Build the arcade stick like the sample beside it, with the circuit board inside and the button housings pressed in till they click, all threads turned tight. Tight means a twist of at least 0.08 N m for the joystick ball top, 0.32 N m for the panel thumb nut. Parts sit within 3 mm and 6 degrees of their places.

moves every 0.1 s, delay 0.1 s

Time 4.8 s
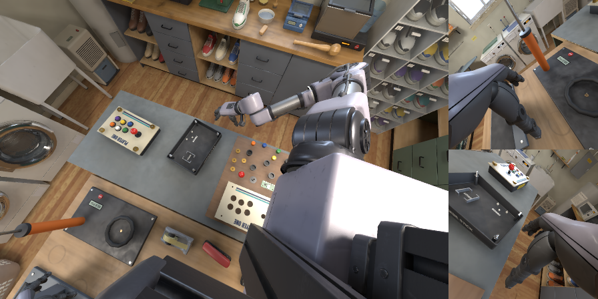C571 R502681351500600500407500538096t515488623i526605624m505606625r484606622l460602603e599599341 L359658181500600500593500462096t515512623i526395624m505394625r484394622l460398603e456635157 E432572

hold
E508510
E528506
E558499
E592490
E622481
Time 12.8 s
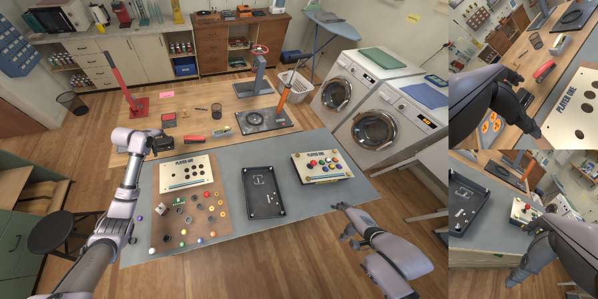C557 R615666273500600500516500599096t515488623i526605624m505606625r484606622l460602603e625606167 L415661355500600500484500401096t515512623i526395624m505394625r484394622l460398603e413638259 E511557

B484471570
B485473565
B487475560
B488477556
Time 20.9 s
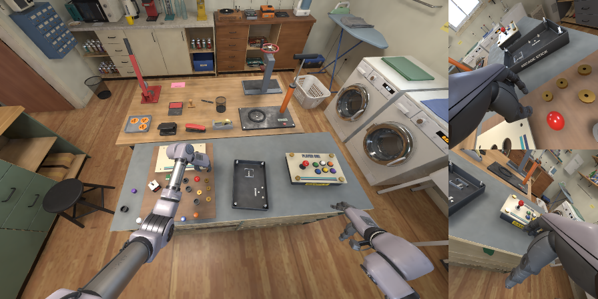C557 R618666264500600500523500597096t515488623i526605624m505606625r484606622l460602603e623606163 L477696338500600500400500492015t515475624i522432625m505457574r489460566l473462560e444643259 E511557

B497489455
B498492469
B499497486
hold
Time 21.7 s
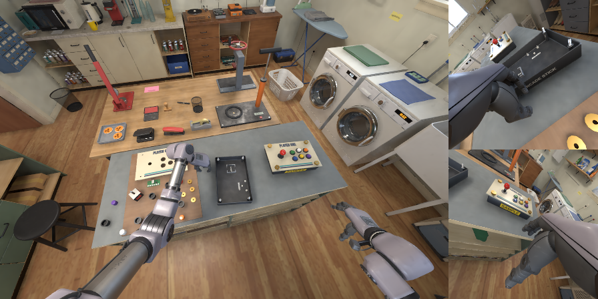C557 R617664273500600500520500598096t515488623i526605624m505606625r484606622l460602603e625603168 L474693342500600500401500489015t515475624i522432625m505457574r489460566l473462560e446640263 E511557

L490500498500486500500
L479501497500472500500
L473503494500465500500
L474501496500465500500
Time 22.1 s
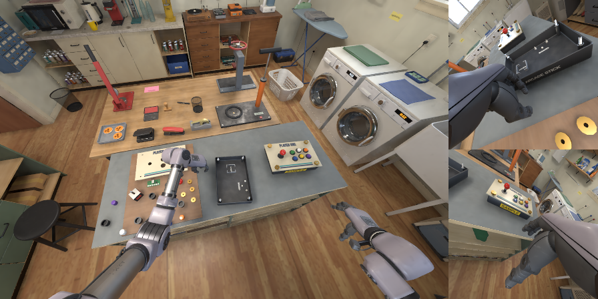C557 R617664272500600500520500598096t515488623i526605624m505606625r484606622l460602603e625603168 L468693341500600500407500464015t515475624i522432625m505457574r489460566l473462560e443644257 E511557

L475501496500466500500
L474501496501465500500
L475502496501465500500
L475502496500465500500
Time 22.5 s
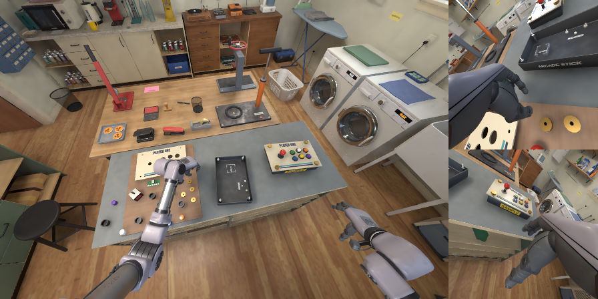C557 R617664273500600500520500598096t515488623i526605624m505606625r484606622l460602603e625603168 L457694340500600500436500423015t515475624i522432625m505457574r489460566l473462560e438650244 E511557

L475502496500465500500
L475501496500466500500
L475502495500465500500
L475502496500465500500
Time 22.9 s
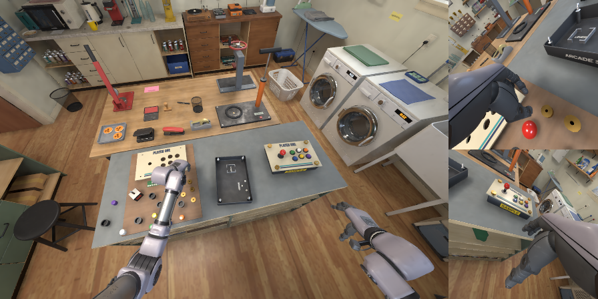C557 R617664273500600500520500598096t515488623i526605624m505606625r484606622l460602603e625603168 L447694338501600500481500402015t515475624i522432625m505457574r489460566l473462560e438652235 E511557

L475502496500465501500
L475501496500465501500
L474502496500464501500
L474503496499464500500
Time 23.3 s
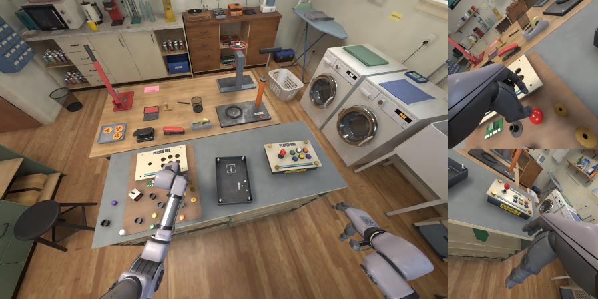C557 R617664273500600500520500598096t515488623i526605624m505606625r484606622l460602603e625603168 L436694336501600501531501405015t515475624i522432625m505457574r489460566l473462560e440653231 E511557

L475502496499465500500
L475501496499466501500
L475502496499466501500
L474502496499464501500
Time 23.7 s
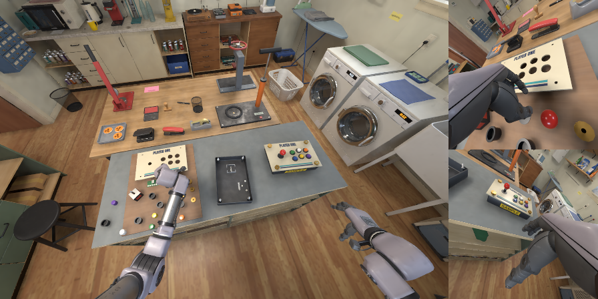C557 R617664273500600500520500598096t515488623i526605624m505606625r484606622l460602603e625603168 L425695334501600500573500432015t515475624i522432625m505457574r489460566l473462560e440652234 E511557

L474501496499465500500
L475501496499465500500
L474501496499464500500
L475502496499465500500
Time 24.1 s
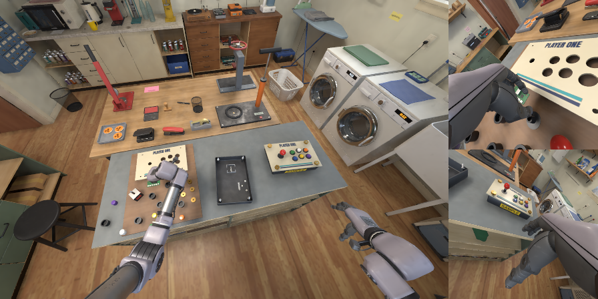C557 R617664273500600500520500598096t515488623i526605624m505606625r484606622l460602603e625603168 L414696332501600500597500477015t515475624i522432625m505457574r489460566l473462560e439650243 E511557

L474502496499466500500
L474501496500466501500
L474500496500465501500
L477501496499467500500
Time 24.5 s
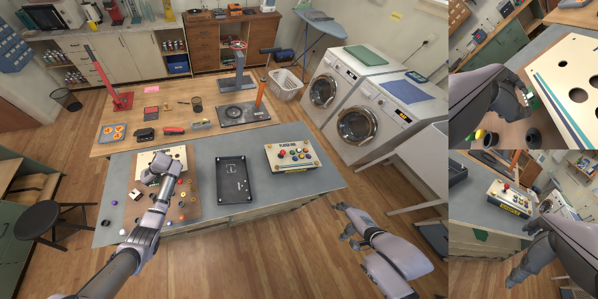C557 R617664273500600500520500598096t515488623i526605624m505606625r484606622l460602603e625603168 L404697331500600501596500527015t515475624i522432625m505457574r489460566l473462560e435645254 E511557

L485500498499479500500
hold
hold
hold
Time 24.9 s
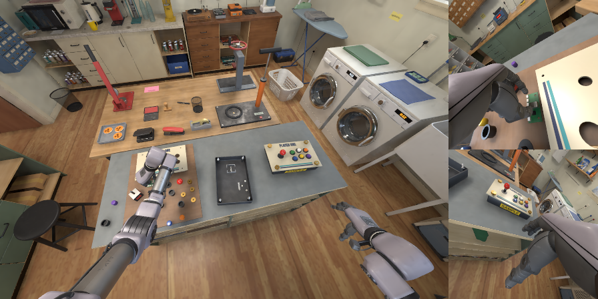C557 R617664272500600500520500598096t515488623i526605624m505606625r484606622l460602603e625603168 L399697330500600500587500550015t515475624i522432625m505457574r489460566l473462560e432641262 E511557

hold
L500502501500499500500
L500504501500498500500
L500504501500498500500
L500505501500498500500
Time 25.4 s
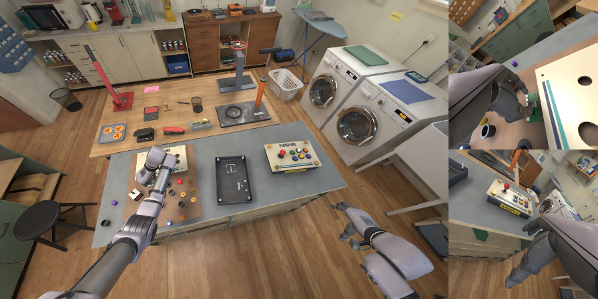C557 R617664273500600500520500598096t515488623i526605624m505606625r484606622l460602603e625603168 L399697330500600500586500551015t515475624i522432625m505457574r489460566l473462560e432640263 E511557

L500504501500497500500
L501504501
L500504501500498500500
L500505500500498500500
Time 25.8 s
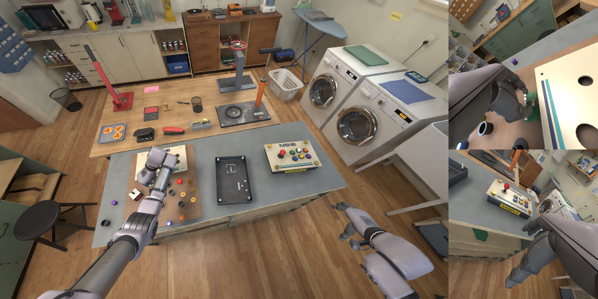C557 R617664273500600500520500598096t515488623i526605624m505606625r484606622l460602603e625603168 L399699331500600500584500554015t515475624i522432625m505457574r489460566l473462560e433639264 E511557

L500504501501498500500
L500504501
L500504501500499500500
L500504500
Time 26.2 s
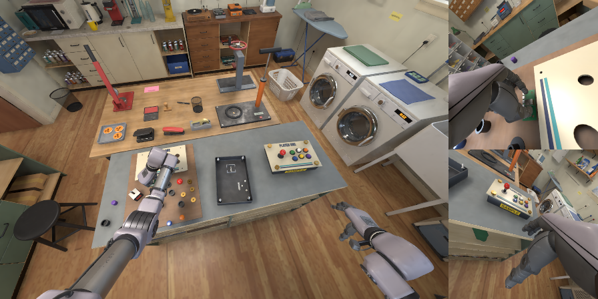C557 R617664273500600500520500598096t515488623i526605624m505606625r484606622l460602603e625603168 L399701331500600500583500556015t515475624i522432625m505457574r489460566l473462560e433638265 E511557

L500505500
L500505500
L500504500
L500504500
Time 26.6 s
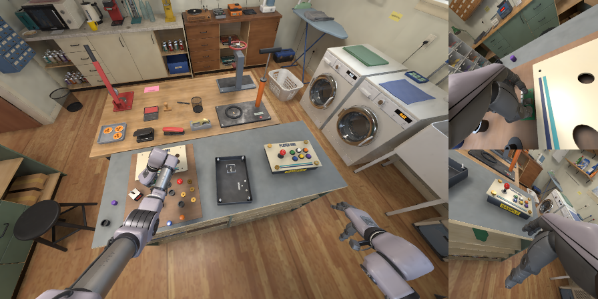C557 R617664273500600500520500598096t515488623i526605624m505606625r484606622l460602603e625603168 L399703331500600500582500557015t515475624i522432625m505457574r489460566l473462560e433638267 E511557

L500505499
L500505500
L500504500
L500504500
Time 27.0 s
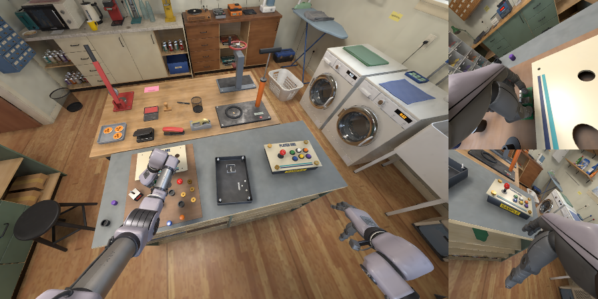C557 R617664273500600500520500598096t515488623i526605624m505606625r484606622l460602603e625603168 L399705331500600500582500557015t515475624i522432625m505457574r489460566l473462560e434637267 E511557

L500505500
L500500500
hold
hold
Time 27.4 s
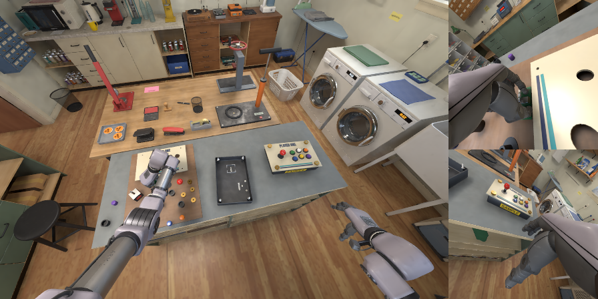C557 R617664273500600500520500598096t515488623i526605624m505606625r484606622l460602603e625603168 L399706331500600500582500557015t515474624i522433625m505457574r489460566l473462560e434637267 E511557

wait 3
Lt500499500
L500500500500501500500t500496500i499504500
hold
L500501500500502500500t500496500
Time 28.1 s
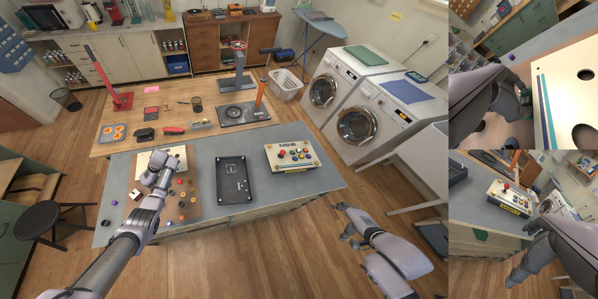C557 R617664273500600500520500598096t515488623i526605624m505606625r484606622l460602603e625603168 L399706331500600500583500556014t515474624i522433625m505457574r489460566l473462560e434637267 E511557

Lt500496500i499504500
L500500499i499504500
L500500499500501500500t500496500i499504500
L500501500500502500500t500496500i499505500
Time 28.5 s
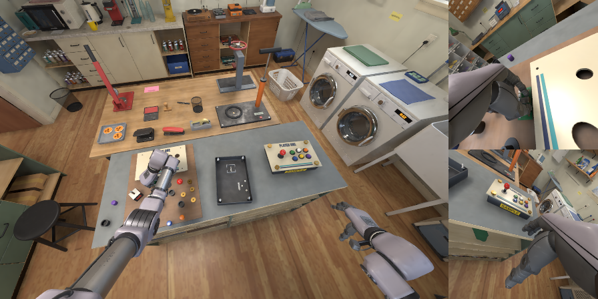C557 R617664273500600500520500598096t515488623i526605624m505606625r484606622l460602603e625603168 L399706331500600500584500555006t515469624i522438625m505457574r489460566l473462560e434638266 E511557

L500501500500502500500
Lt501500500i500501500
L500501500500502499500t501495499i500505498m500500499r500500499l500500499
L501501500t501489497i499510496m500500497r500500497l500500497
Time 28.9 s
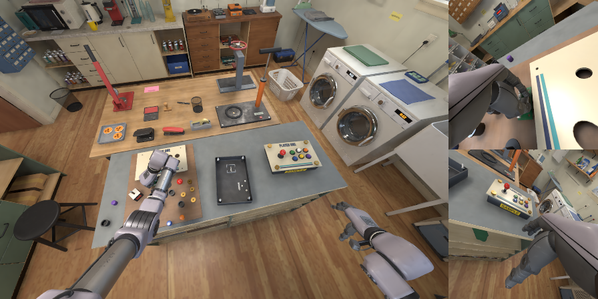C557 R617664273500600500520500598096t515488623i526605624m505606625r484606622l460602603e625603168 L398706331500600500585500553003t515467625i521441626m505457574r489460566l473462560e434638266 E511557

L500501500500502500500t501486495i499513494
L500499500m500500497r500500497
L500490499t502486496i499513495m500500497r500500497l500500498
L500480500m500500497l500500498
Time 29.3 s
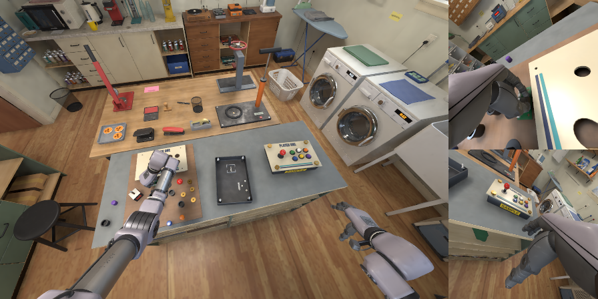C557 R617664273500600500520500598096t515488623i526605624m505606625r484606622l460602603e625603168 L399706331500600500586500551001t514465624i521443625m505457571r489459563l473462557e434639265 E511557

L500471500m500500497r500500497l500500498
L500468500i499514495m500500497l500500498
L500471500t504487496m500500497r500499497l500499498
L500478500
